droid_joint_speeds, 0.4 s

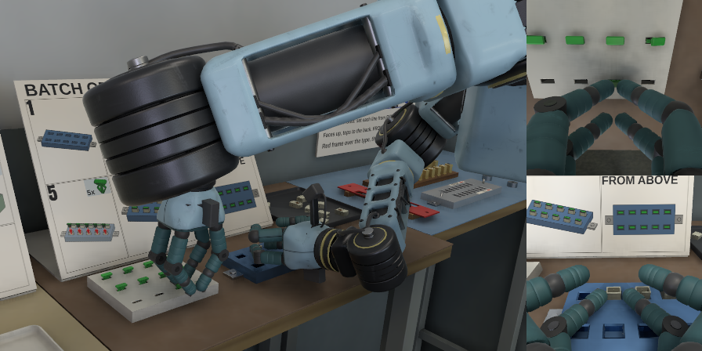R joints 44 8 -112 95 -28 -115 -155, 409 -28 49, 94 -28 -20, -29 -96 0, 37, tips 19 -26 111, 19 27 111, -19 16 130, -19 -15 130. L joints 61 43 -83 107 -114 83 -43, 424 147 37, 0 0 -100, -29 -96 0, 1, tips 19 10 131, 19 -8 130, -19 -9 130, -19 9 130. Torso joints 739. Base. Camera 2 727 394, 46 -84 -27, -86 -50 8

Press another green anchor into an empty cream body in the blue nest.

[0.00, 0.00, 0.00, 0.00, 0.00, 0.00, 0.00, 0.67, 0.000, 0.000, 0.000, 0.000, 0.000, 0.000, 0.000, 0.002, 0.002, 0.000, -0.003, 0.002, 0.00, 0.00, 0.00, 0.00, 0.00, 0.00, 0.00, 0.94, 0.000, 0.000, 0.000, 0.000, -0.003, 0.001, 0.000, 0.000, 0.000, 0.000, 0.000, 0.000, 0.000, 0.000, 0.000, 0.000]
